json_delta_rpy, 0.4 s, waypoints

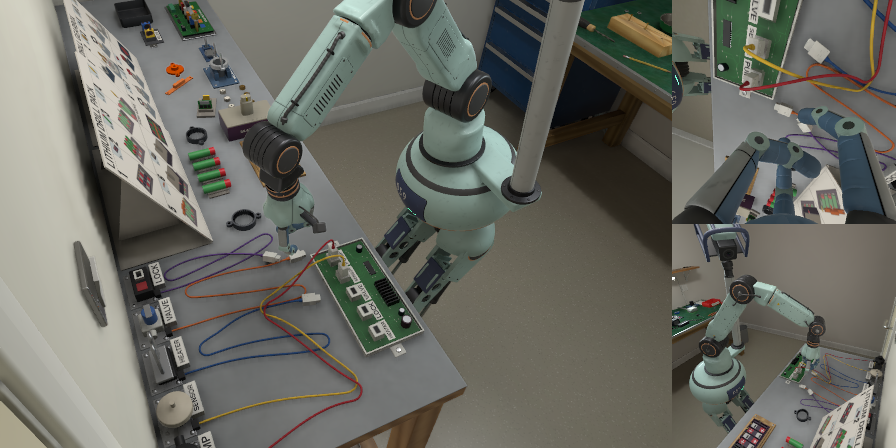R 438 160 115, -18 -6 -98, 96 -23 -16, 39, tips 0 28 102, 23 14 146, -23 14 146. Base. Camera 696 819 901, -32 -61 -73, -90 43 3

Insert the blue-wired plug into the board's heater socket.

{"arm": {"position": {"x": 6.2, "y": 83.4, "z": -17.8}, "rotation": {"roll": 8.7, "pitch": 18.3, "yaw": -2.7}, "grip": 0.28, "thumb": {"thumb_x": 0.0, "thumb_y": 0.0, "thumb_z": -0.7}, "index": {"index_x": -0.2, "index_y": -0.2, "index_z": -0.1}, "middle": {"middle_x": -0.2, "middle_y": 0.3, "middle_z": 0.2}}, "base": {"forward": 0.0, "left": 0.1, "turn_left": 0.0}}
